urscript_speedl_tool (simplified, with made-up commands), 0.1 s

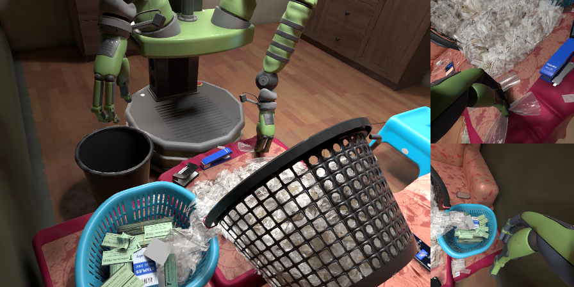R -176 389 563, 2 100 7, -24 8 -97, 62, tips 15 2 145, 23 79 144, 6 79 144. L 229 715 841, -4 99 13, -27 -14 95, 0, tips 14 -33 146, 22 -44 143, 7 -44 144. Camera 1150, 6 64 76, 100 -10 0

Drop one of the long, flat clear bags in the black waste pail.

right: speedl(in_tool([0.000, 0.000, 0.000, 0.00, 0.00, 0.00]), a=5)
right: rq_move(122)
right: set_thumb([0.000, 0.000, 0.000])
right: set_index([0.000, 0.000, 0.000])
right: set_middle([0.000, 0.000, 0.000])
left: speedl(in_tool([-0.001, 0.000, -0.006, 0.00, 0.00, 0.00]), a=5)
left: rq_move(255)
left: set_thumb([0.000, 0.000, 0.000])
left: set_index([0.000, 0.000, 0.000])
left: set_middle([0.000, 0.000, 0.000])
